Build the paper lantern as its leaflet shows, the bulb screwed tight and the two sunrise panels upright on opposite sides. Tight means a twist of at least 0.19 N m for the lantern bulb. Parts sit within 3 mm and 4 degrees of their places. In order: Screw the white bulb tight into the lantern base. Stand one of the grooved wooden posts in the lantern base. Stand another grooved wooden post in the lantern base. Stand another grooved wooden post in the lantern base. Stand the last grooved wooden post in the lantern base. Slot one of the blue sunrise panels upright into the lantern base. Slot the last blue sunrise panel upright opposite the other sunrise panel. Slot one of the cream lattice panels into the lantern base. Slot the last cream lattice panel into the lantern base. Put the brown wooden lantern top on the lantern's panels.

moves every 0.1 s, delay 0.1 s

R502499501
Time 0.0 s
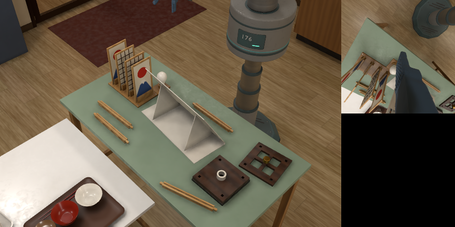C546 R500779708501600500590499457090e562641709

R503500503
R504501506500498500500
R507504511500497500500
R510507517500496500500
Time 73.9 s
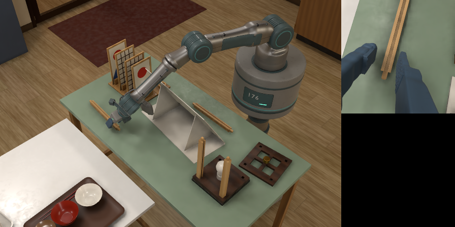C546 R430860589466584542577499564040e525753596

R499504498
R501500499
hold
R502497500500500501482
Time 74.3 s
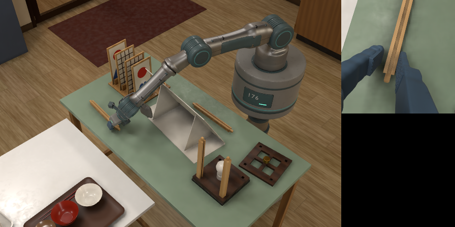C546 R429863588466584542577499564028e525757596

hold
R501498501
hold
hold
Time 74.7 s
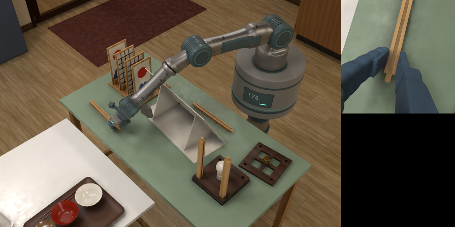C546 R429863588466584542577500564019e525757596

hold
hold
R502498500
R503498500
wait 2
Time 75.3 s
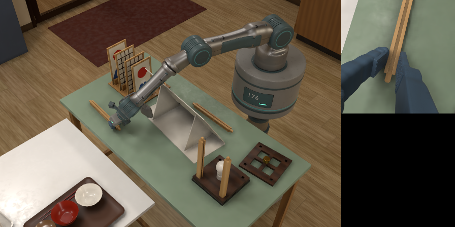C546 R429863588466584542577500564019e525757596

hold
R502491501
R502483500
R503472498499500500500
R506465494498500499500
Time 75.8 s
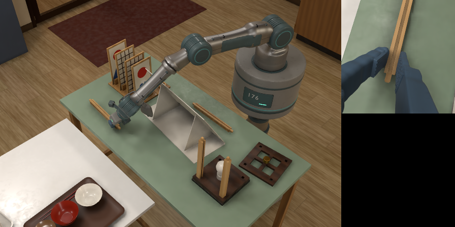C546 R430859588465584541577500564019e525751596

R512458481494500498500
R519457469490500496500
R526458461487500495500
R531461459486500494500
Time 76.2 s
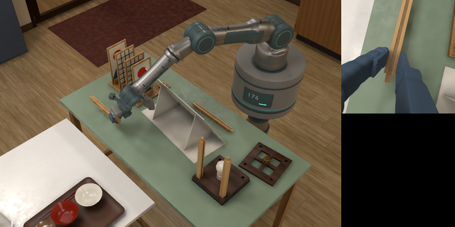C546 R433844580467588534577504564019e528738595

R534463459485500494500
R537464460484500494500
R541465461484500493500
R544465463484500492500
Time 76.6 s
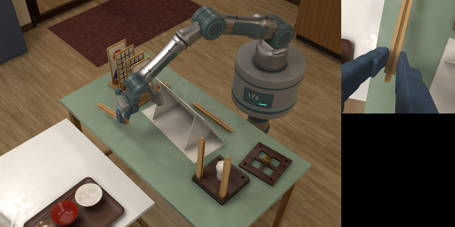C546 R447829563474595515577511563019e536719594

R546466466484501492500
R549468467485501491500
R552470469485500491500
R553472471486500490500
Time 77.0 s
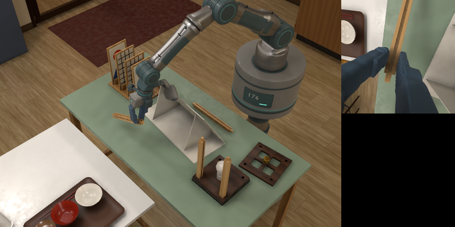C546 R468814546486599491580517558019e549699596

R555474473487500490500
R557477473487500489500
R559479474488499488500
R560481476489498488500
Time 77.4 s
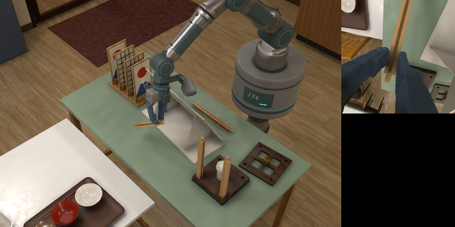C546 R488805536497597474582517555019e557691598

R561484478490497487500
R563486479490497487500
R564488481491497486500
R565489484491496486500
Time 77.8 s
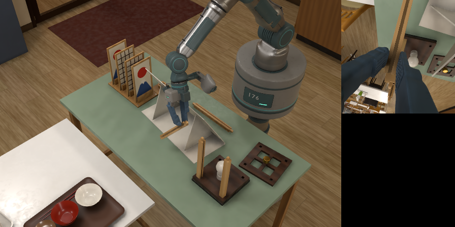C546 R513798526514591461583511555019e566684599

R566493488492496485500
R566497491493496485500
R566500493493495485500
R566502493493494485500
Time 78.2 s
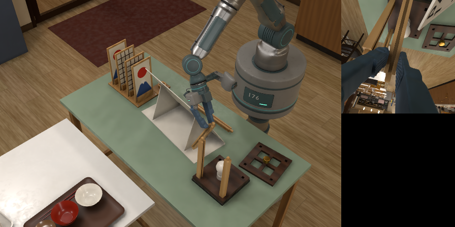C546 R540795520533581452581502558019e573680599

R563501487491493485500
R557500479488492487500
R546501476487494490500
R534503477488496492500
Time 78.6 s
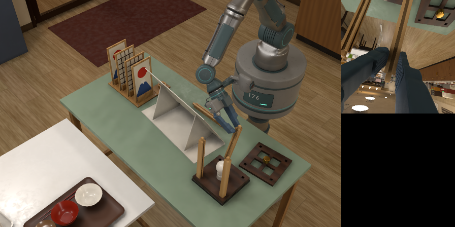C546 R566796514552566446575494566019e575681595

R520506485491497495500
R510508492495499498500
R504505498498500499500
hold
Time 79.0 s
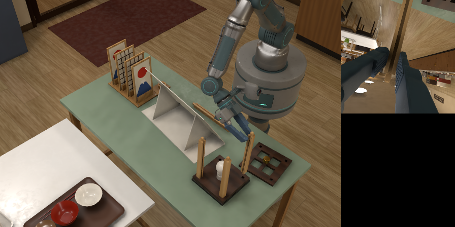C546 R575799507559555441572498569019e574686588

hold
hold
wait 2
R500500500
hold
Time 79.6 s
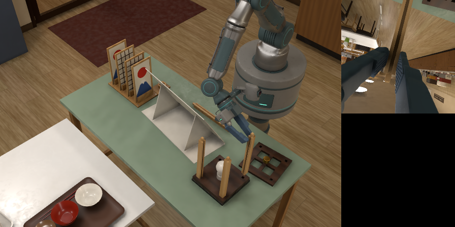C546 R575799507559555441572498569019e573686588

hold
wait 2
R501500499
R500502498
R499503497
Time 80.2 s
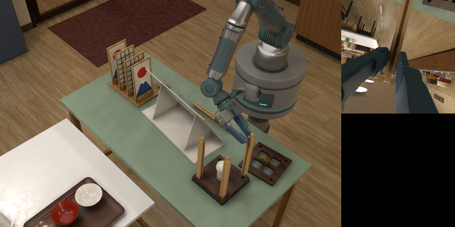C546 R575800506559555441572498569019e573687587

R499504498
R500504500
R501505501
R501504501
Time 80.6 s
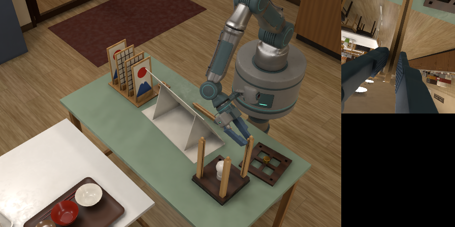C546 R574802505559555441572498569019e572689586

R501504501
R501504501
R501505501
R501505501
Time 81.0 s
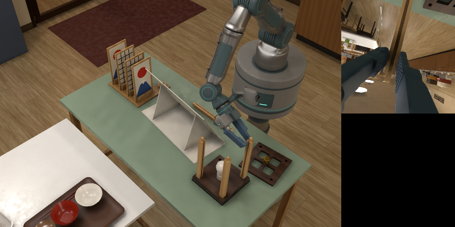C546 R574805505559555441572498569019e571690584

R501504501
R501504501
hold
R501499501
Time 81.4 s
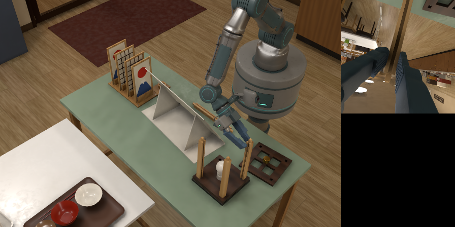C546 R574806505559555441572498570019e570691584

hold
hold
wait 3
R501499500500500500518
hold
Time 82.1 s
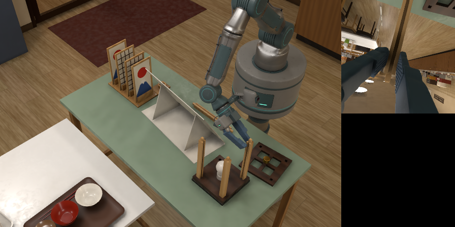C546 R574806505559555441572498569019e570691584

hold
hold
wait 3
R502498502
R503498503
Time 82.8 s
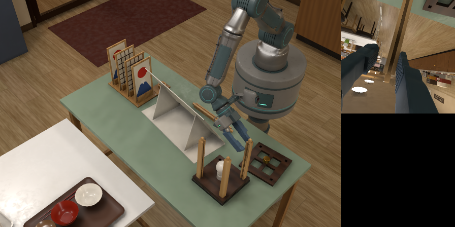C546 R574806505559555441572498569037e570691584

hold
hold
hold
R500494504
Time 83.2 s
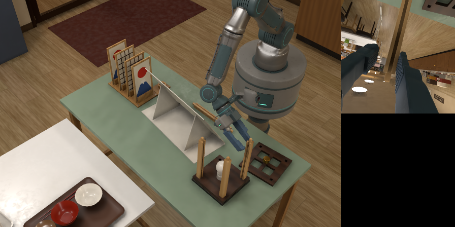C546 R575806506559555441572498569037e570690584

R498487508
R494476512
R490470515501500502500
R484472520506499508500
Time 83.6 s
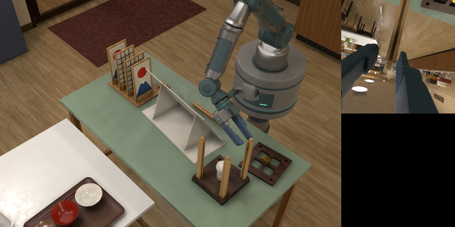C546 R573799509559555441572498569037e571687588

R478478525512498515500
R473486528517499521500
R471493528518500524500
R469495527517500525500
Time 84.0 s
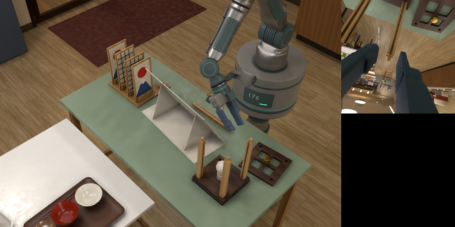C546 R563792520544577453571501570037e580677599

R467494526515501525500
R468494527514502524500
R471494528513501522500
R472495529513501521500
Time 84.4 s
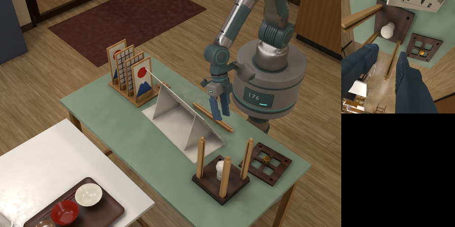C546 R549790531515595471570510570037e589670606

R473496530512501520500
R474497531512501520500
R473496532511500519500
R473497531510500519500
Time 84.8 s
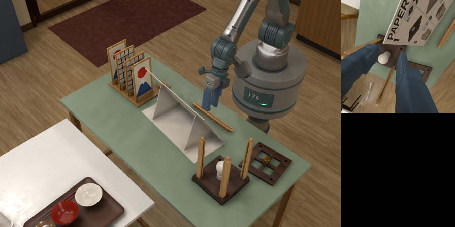C546 R536788546484598489566519572037e595667612

R471497531509501519500
R471498531507500518500
R470499530504500516500
R470504531498500514500
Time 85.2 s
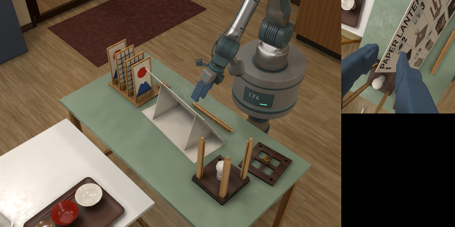C546 R526788557463593498561526574037e597666614

R472511532493499511500
R478516531487500505500
R484518529482501499500
R490517528480502496500
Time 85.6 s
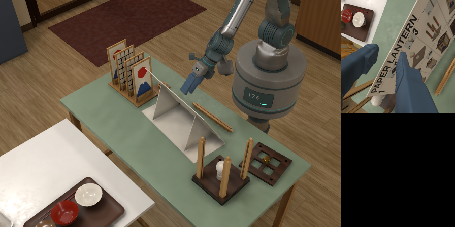C546 R515793570453587485558543569037e595665619

R492514527479503495500
R492512527479503495500
R493514529479504494500
R497520532482503492500
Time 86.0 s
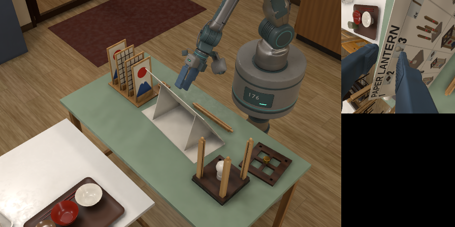C546 R511799581458582460564558551037e588666625

R502527534485500489500
R509533532489498485500
R515536528493496483500
R518537525496494483500
